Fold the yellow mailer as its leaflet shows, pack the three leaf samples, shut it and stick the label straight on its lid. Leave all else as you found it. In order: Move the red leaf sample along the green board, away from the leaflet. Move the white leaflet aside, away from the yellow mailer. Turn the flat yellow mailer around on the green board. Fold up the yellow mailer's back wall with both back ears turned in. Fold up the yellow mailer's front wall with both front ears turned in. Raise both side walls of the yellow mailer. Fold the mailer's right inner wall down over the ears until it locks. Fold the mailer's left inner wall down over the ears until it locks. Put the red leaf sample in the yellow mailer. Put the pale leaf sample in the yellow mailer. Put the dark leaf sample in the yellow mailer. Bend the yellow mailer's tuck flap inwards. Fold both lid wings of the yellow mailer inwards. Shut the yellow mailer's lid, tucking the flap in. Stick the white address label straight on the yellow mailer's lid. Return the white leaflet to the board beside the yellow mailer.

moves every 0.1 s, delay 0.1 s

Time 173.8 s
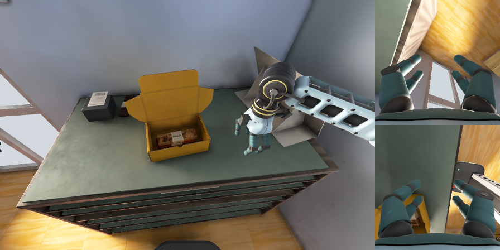C548 R549601325500600500515500401062t519461631i519539631m481539631r481461631e610557283 L327609318496600506423500436061t519539631i519461631m481461631r481539631e374557250 E500548

B500504433
B500504428
B499504425
B499504423
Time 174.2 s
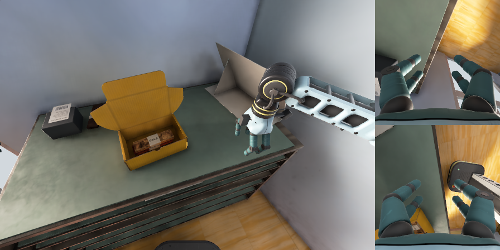C548 R549601325500600500515500401062t519461631i519539631m481539631r481461631e610557284 L327609318496600506423500436061t519539631i519461631m481461631r481539631e374557249 E500548

B500504423
B500504426
B500504430
B500504435
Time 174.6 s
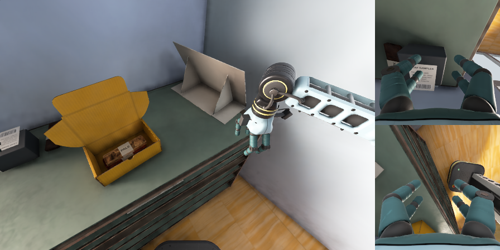C548 R549601325500600500515500401062t519461631i519539631m481539631r481461631e610557284 L327609318495600506423500436061t519539631i519461631m481461631r481539631e374557249 E500548

B500504442
B500503451
L501499498 B500502461
B500501472
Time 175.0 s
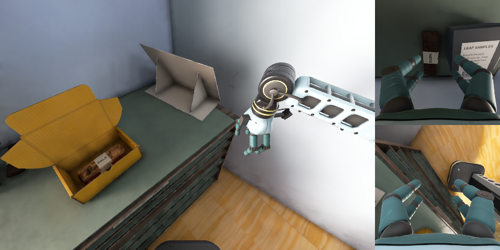C548 R549601325500600500515500401062t519461631i519539631m481539631r481461631e610557283 L327609318495600506423500436061t519539631i519461631m481461631r481539631e374557251 E500548

B500501484
hold
hold
hold
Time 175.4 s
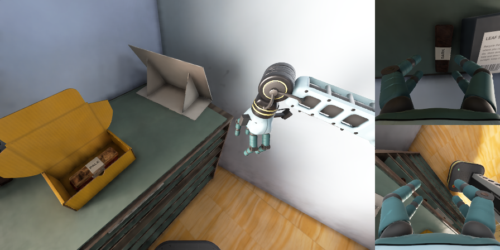C548 R549601325500600500515500401062t519461631i519539631m481539631r481461631e611557281 L327609318495600506423500436061t519539631i519461631m481461631r481539631e374557252 E500548

hold
hold
E504500
E522500
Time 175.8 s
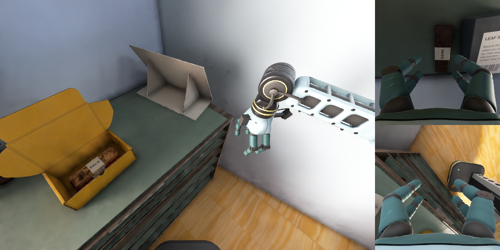C548 R549601325500600500515500401062t519461631i519539631m481539631r481461631e611557281 L327609318495600506423500436061t519539631i519461631m481461631r481539631e374557252 E500548

E552498
E585497
E613496
E629495
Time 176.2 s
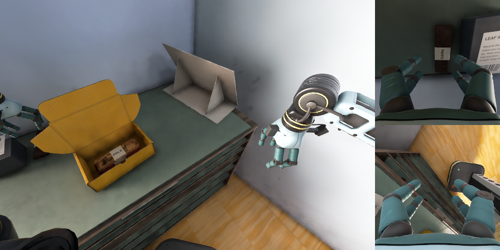C548 R570601311500600500491500400062t519461631i519539631m481539631r481461631e620557253 L352609357497600507410500456061t519539631i519461631m481461631r481539631e383557282 E514547

E630495
E615495
E587497
E552498
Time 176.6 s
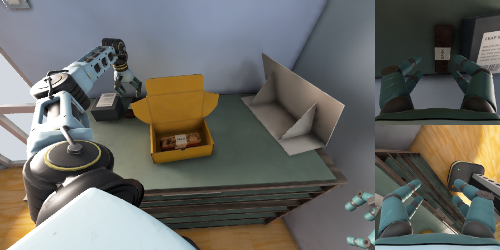C546 R600602263500600500441500419062t519461631i519539631m481539631r481461631e614557188 L437609414501600507400500508061t519539631i519461631m481461631r481539631e425557334 E545546

hold
hold
hold
hold
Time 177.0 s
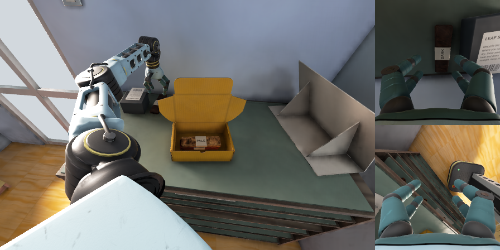C546 R604602250500600500431500428062t519461631i519539631m481539631r481461631e607557174 L461610421502600507402500521061t519539631i519461631m481461631r481539631e439557343 E552546

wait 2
L499512502501500502500
L498524505501500505500
L497534507501500507500
L497535507501500507500
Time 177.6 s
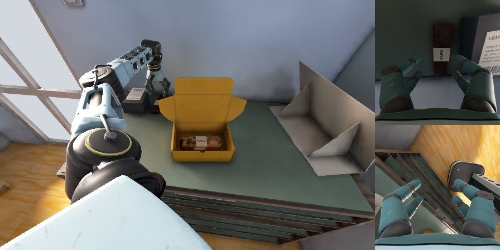C546 R604602250500600500431500428062t519461631i519539631m481539631r481461631e607557174 L461614422499600508402497521061t519539631i519461631m481461631r481539631e440558344 E552546

L497532506501500505500
L496527504
L496523501
L496519500
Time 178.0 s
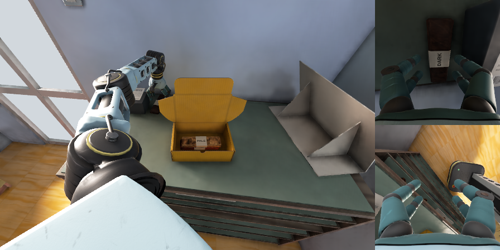C546 R604602250500600500431500428062t519461631i519539631m481539631r481461631e607557174 L460626424494599508403492521061t519539631i519461631m481461631r481539631e446563345 E552546

L497516499
L499514499
L501511498
L502508498
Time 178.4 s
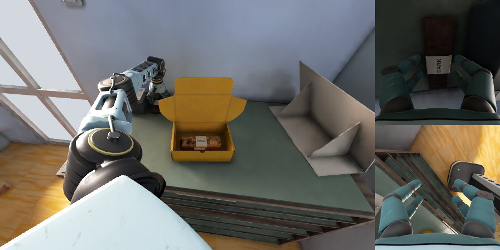C546 R604602250500600500431500428062t519461631i519539631m481539631r481461631e607557174 L459632425493599508403492521061t519539631i519461631m481461631r481539631e448565345 E552546

L504505497
L506503497500500498500
L507503497499500495500
L508503497499500492500
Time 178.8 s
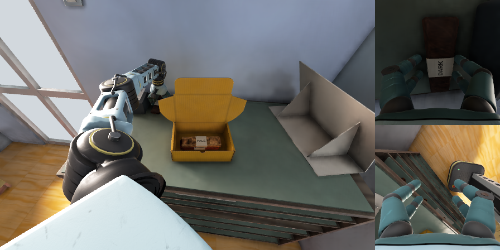C546 R604602250500600500431500428062t519461631i519539631m481539631r481461631e607557174 L460633425495600508403493521059t519539631i519463631m481461631r481539631e449566346 E552546

L506503498499500493500i500497501
Li500496501
Li500495501
Li500494501
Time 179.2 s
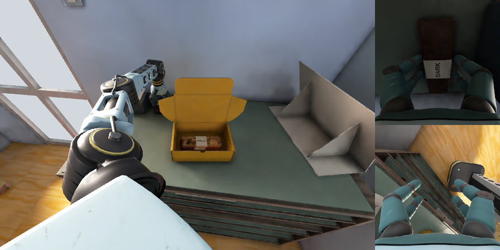C546 R604602250500600500431500428062t519461631i519539631m481539631r481461631e607558174 L462634424502600507402500521058t519539631i519464631m481461631r481539631e449566346 E552546

Li500493501
hold
Lt500495500i500504500m500505500r500495500
hold
Lt500495500i500505500m500505500
Lt500499500i500501500m500501500r500499500
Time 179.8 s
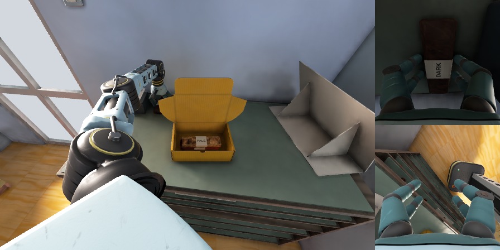C546 R604602250500600500431500428062t519461631i519539631m481539631r481461631e607558174 L462634424502600507402500521056t519536631i519464631m481464631r481536631e450567346 E552546

Lt500497500i500505500m500504500r500496500
hold
Lt500497500r500496499
Lt500497500i500505500m500504500
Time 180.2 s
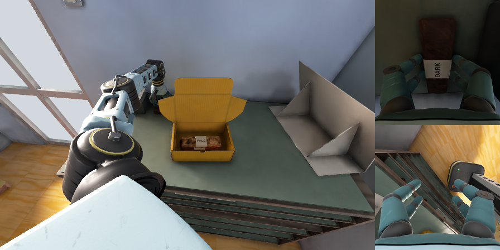C546 R604602250500600500431500428062t519461631i519539631m481539631r481461631e607558174 L462634424502600507402500521053t519534631i519465631m481467631r481533632e449567346 E552546

hold
hold
Lt500497499i500506499m500505499r500496499
Lr500495499
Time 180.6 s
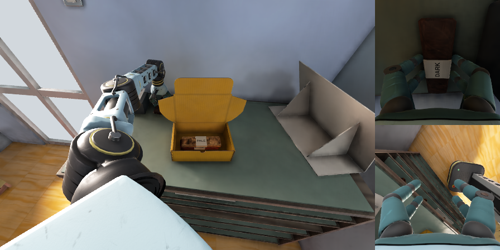C546 R604602250500600500431500428062t519461631i519539631m481539631r481461631e607558174 L462634424502600507402500521051t519533631i519466631m481467631r481533631e449567346 E552546

Lt500498500
hold
hold
Lt500497500i500507500m500507499r500494500
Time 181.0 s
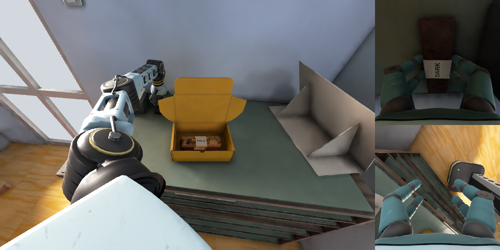C546 R604602250500600500431500428062t519461631i519539631m481539631r481461631e607558174 L462634424502600507402500521049t519532631i519467631m481468631r481532631e449567346 E552546

Lr500493500
hold
Li500507499m500507499r500493499
hold
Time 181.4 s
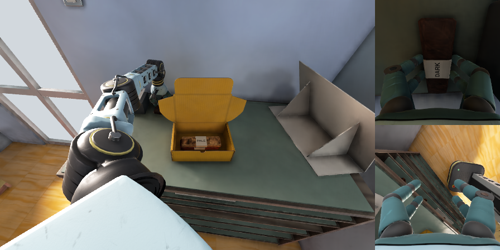C546 R604602250500600500431500428062t519461631i519539631m481539631r481461631e607558174 L463634424502600507402500521049t519532631i519467631m481468631r481532631e449567346 E552546

hold
L499490497t500498499i500505499m500505499r500496499
L498479494500501500500t500499500i500503500m500503500r500497500
L498469485500504500500i500502500r500498500
L499466473500508500500t500498500i500503500m500503500r500497500
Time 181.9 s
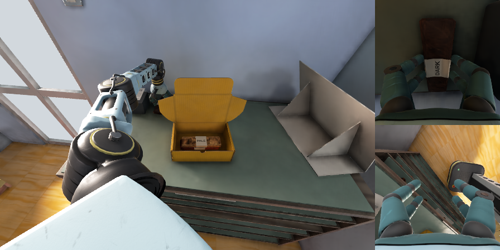C546 R604602250500600500431500428062t519461631i519539631m481539631r481461631e607557174 L462632424501600507402500521047t519532630i519468631m481469631r481531631e447565345 E552546

L499467459500512500500t500501500i500499500m500498500r500502500
L497470449499515500500t500501500
L495477451498515500500
L495487466
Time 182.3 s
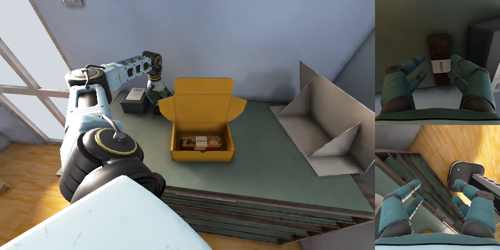C546 R604602250500600500431500428062t519461631i519539631m481539631r481461631e607557174 L462621413502600508405499533046t519531631i519469631m481470631r481530631e431555339 E552546

hold
hold
hold
hold
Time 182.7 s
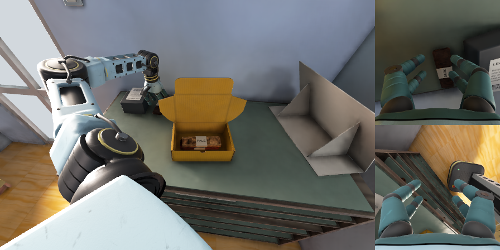C546 R604602250500600500431500428062t519461631i519539631m481539631r481461631e607558174 L461618405502600506409499541047t519532631i519469631m481469631r481531631e425548335 E552546

hold
L500502508499496500500t500507500i500492500m500492500r500508500
L500507517498493501500
L501511525498490501500r500506500
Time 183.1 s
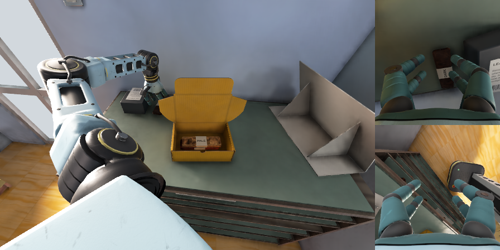C546 R604602250500600500431500428062t519461631i519539631m481539631r481461631e607558174 L461618406502600505408500540050t519533631i519467631m481467631r481533631e426549335 E552546

L501512527498489501500
L501512526498489501500
L501512524498489501500
L501515520498492501500
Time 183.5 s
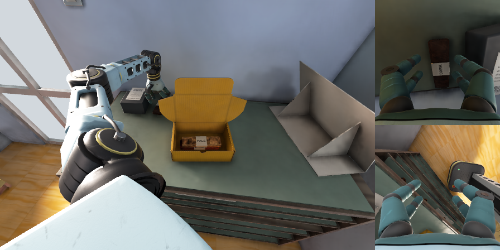C546 R604602250500600500431500428062t519461631i519539631m481539631r481461631e607557174 L461622414501600502404501529061t519538631i519461631m481461631r481538631e435558341 E552546

L502517516499494501500
L501519511
L501519507
L500519503
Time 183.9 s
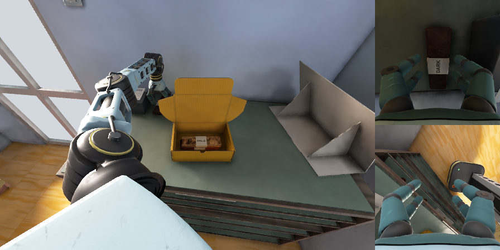C546 R604602250500600500431500428062t519461631i519539631m481539631r481461631e607557174 L461628421501600500402501521061t519539631i519461631m481461631r481538631e448565345 E552546

L500518501
L500513499
hold
hold
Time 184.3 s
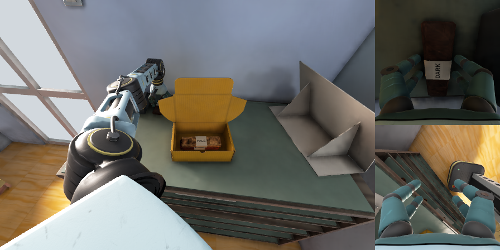C546 R604602250500600500431500428062t519461631i519539631m481539631r481461631e607557174 L462634422500600500402500521061t519539631i519461631m481461631r481538631e454567346 E552546

hold
hold
Lt500495500i500505500m500505500r500495500
hold
Lt500495500i500505500m500505500r500495500
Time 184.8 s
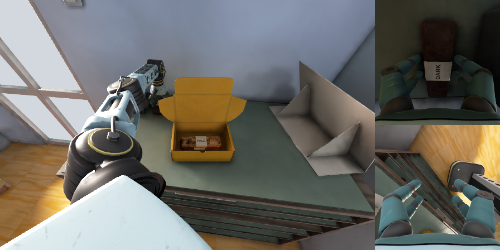C546 R604602250500600500431500428062t519461631i519539631m481539631r481461631e607558174 L462634422500600500402500521058t519537631i519462631m481462631r481537631e454567347 E552546

Lt500496500i500505500m500505500r500495500
hold
Li500504500m500504500r500496500
Lt500497500i500504500m500504500r500496500
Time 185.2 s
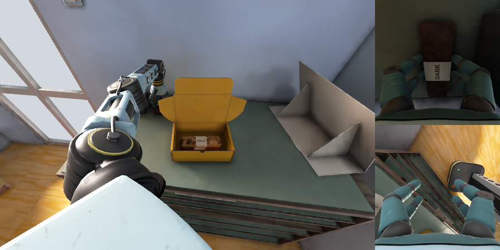C546 R604602250500600500431500428062t519461631i519539631m481539631r481461631e607558174 L462634422500600500402500521051t519533631i519466631m481466631r481534631e454567347 E552546

Li500504500
Lr500496500
Lt500497500i500504500m500504500r500496500
Lt500498500
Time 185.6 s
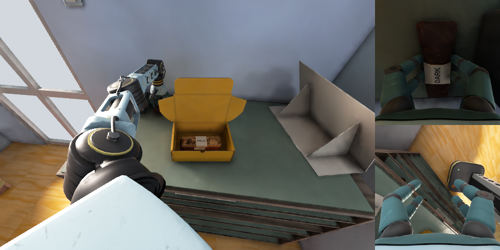C546 R604602250500600500431500428062t519461631i519539631m481539631r481461631e607558174 L462634422500600500402500521047t519531631i519468631m481468631r481532631e454567347 E552546

Lt500499500
L499499499i500502500m500501500r500499500
L500489497t500501500i500501500
L500477494500501500500
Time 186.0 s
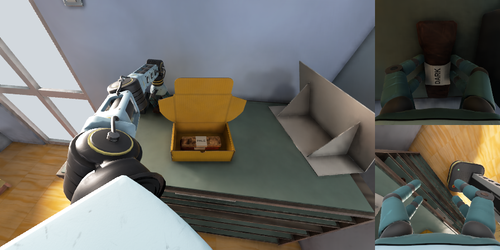C546 R604602250500600500431500428062t519461631i519539631m481539631r481461631e607557174 L462634422500600500402500521044t519530631i519470631m481470631r481530631e454567347 E552546

L500467483500504500500
L500463470500509500500
L499464456500514500500m500499500
L496467446500517500500
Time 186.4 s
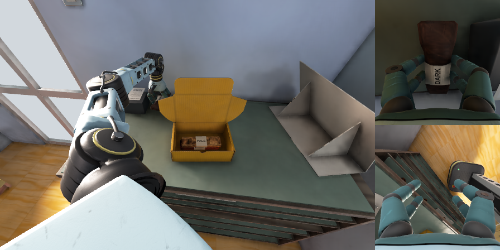C546 R604602250500600500431500428062t519461631i519539631m481539631r481461631e607557174 L462624417500600501404499526045t519531631i519470631m481470631r481530631e442563344 E552546

L489474440499519500500
L481480436498519500500
L474487436498518499500e463449459
L468493437498517499500
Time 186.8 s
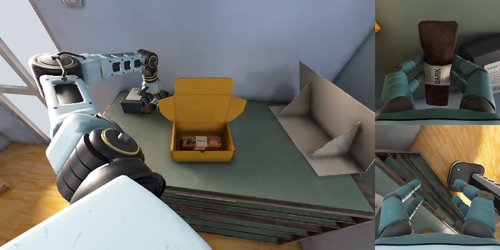C546 R604602250500600500431500428062t519461631i519539631m481539631r481461631e607558174 L458616398499600502411498546045t519531631i519470631m481469631r481530631e424545333 E552546

L466498437498517499500r500501500
L467500438498518500500
L475499437498519500500
L487496437498521500500
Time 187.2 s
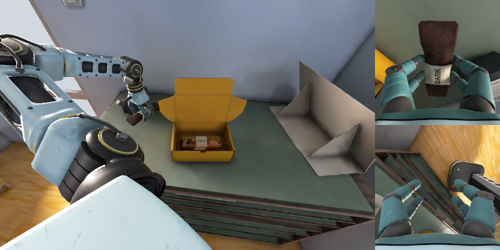C546 R604602250500600500431500428062t519461631i519539631m481539631r481461631e607558174 L447615378499600502423498563045t519531631i519470631m481469631r481531631e414531318 E552546

L505492440499521500500e489481460
L522488445499521500500e493487469
L538485453499520500500
L549483461499519500500
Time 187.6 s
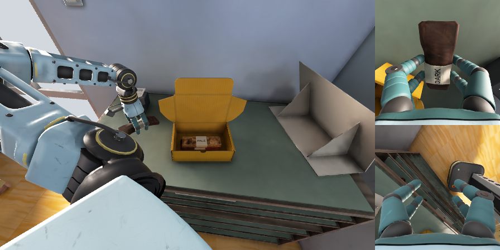C546 R604602250500600500431500428062t519461631i519539631m481539631r481461631e607558175 L450613358499600501440498580045t519531631i519470631m481469631r481531631e410523304 E552546

L556483469499518499500
L561484477499518499500
L564487484499518499500
L567490490499518499500
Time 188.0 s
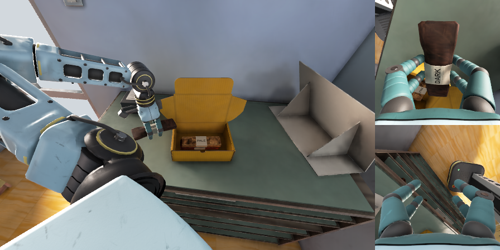C546 R604602250500600500431500428062t519461631i519539631m481539631r481461631e607558175 L468607349499600501458499591045t519531631i519470631m481469631r481531631e411522305 E552546

L568493497499519499500e523537560
L569495502500519499500e529549563
L567497507500519499500e536561561
L564499509500518499500
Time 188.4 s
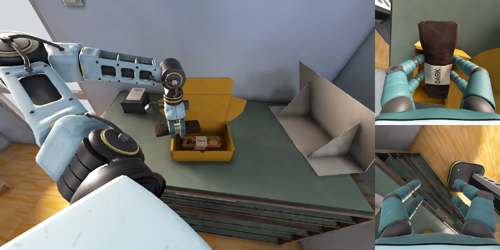C546 R604602250500600500431500428062t519461631i519539631m481539631r481461631e607558174 L491605348499600500479499598045t519531631i519470631m481469631r481531631e418533324 E552546

L556502509500516499500
L546506509500513499500
L531513506
L518521503501504499500
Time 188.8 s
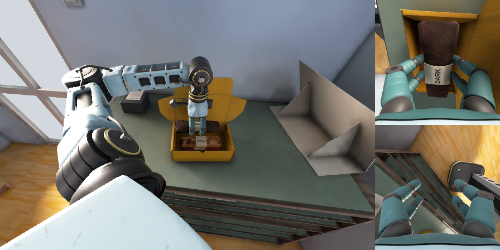C546 R604602250500600500431500428062t519461631i519539631m481539631r481461631e607557174 L509606351499600499497500600045t519531631i519470631m481469631r481531631e432556340 E552546

L508528501501502499500
L502533500
L500535500
L500534500
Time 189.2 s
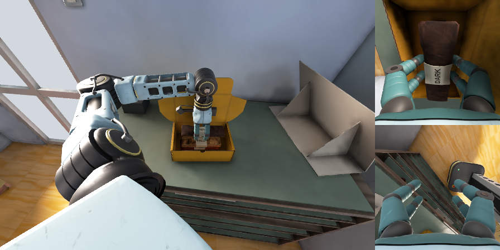C546 R604602250500600500431500428062t519461631i519539631m481539631r481461631e607557174 L512615352500600500500500600045t519531631i519470631m481469631r481531631e437563342 E552546

L500531499
L499525499
L499516499
hold
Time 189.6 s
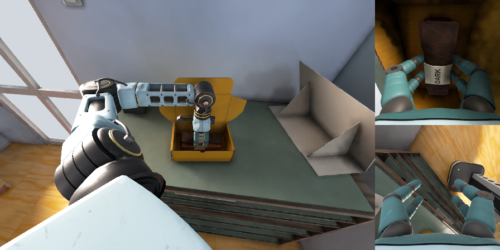C546 R604602250500600500431500428062t519461631i519539631m481539631r481461631e607557174 L512626352500600500500500600045t519531631i519470631m481469631r481531631e437565341 E552546

hold
hold
hold
hold
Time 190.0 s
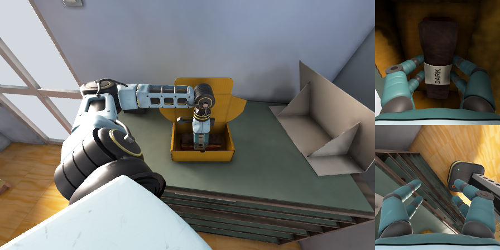C546 R604602250500600500431500428062t519461631i519539631m481539631r481461631e607557174 L512627352500600500500500600045t519531631i519470631m481469631r481531631e437566341 E552546

hold
L499500500
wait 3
Li500499500
Lt500502500i500497500m500498500r500502500
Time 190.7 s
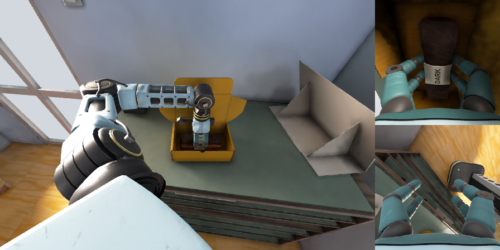C546 R604602250500600500431500428062t519461631i519539631m481539631r481461631e607557174 L512627353500600500500500600045t519531631i519470631m481469631r481531631e437566341 E552546

Lt500506500i500494500m500495500r500505500
Lt500508500i500492500m500493500r500507500
Lm500494500r500506500
hold
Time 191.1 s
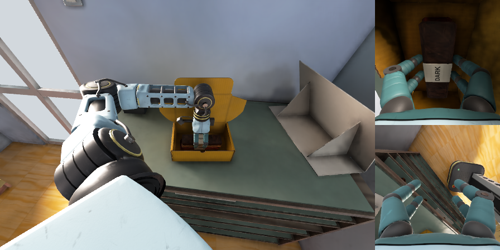C546 R604602250500600500431500428062t519461631i519539631m481539631r481461631e607557174 L512627353500600500500500600055t519536631i519465631m481465631r481535631e437566341 E552546

hold
hold
Lm500499500
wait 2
R506491509506501505500t500512500i500488500m500488500r500512500 L499481499t500488500i500512500m500512500r500488500
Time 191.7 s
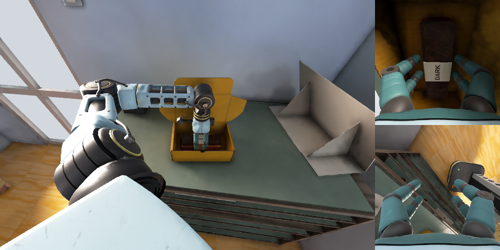C546 R604602250500600500431500428062t519461631i519539631m481539631r481461631e607557174 L512627353500600500500500600061t519539631i519461631m481461631r481538631e437566341 E552546

R512482519512502510500 L500464499
R517475527516503513500t500512500i500488500m500488500r500512500 L503452497t500488500i500512500m500512500r500488500
R519473529518504514500t500512500i500488500m500488500r500512500 L508453492499498500500t500498500i500502500m500502500r500498500
R519472530518504515500t500503499i500496499m500496499r500504499 L521462483497492498500t500492498i500513497m500513497r500487497e522511507
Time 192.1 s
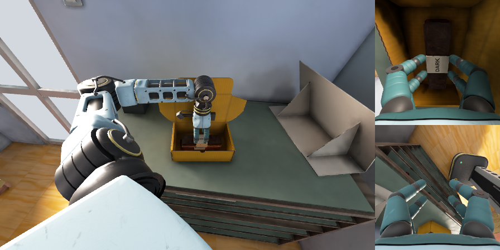C546 R607597255491599510430501429040t519473631i519528631m481529631r481471631e607557175 L513618353500600500500500600040t519527631i519472631m481472631r481528631e437564341 E552546

R519472530519504515500t500512496i500481494m500481494r500519494 L535474474495484497500t500496500i500505500m500505500r500495500e533522509
R519473530518504515500t500504500i500495500m500495500r500505500 L546485464493480496500t500496500i500504500m500504500r500496500
R519473530518504516500 L552492459492478496500t500495499i500509498m500509498r500491498
R519473530518503516500t500504499i500493498m500493498r500507498 L555498456491478496500t500484494i500524490m500524490r500476490e554526504
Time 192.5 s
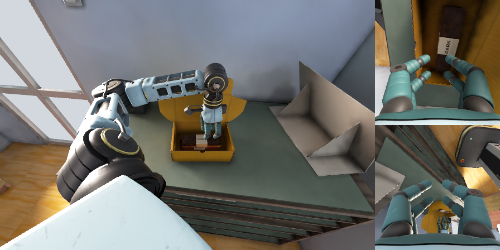C546 R613588266475592530426502433015t519484629i519515629m481515629r481485629e608558178 L522608345503600496485504599027t519522630i519479630m481479631r481521631e446569344 E552546

R519473530518503516500t500515494i500477490m500477490r500523490 L556503456491479496500t500497500i500506499m500506499r500494499e553519502
R518474530518503516500t500498501i500502501m500502501r500498501 L556509458491479497500t500505503i500492503m500492503r500508503e551517498
R518473530518504516500 L557515462491479497500t500509504m500486505r500514505
R518474530517503516500i500513505 L557524469491478497500
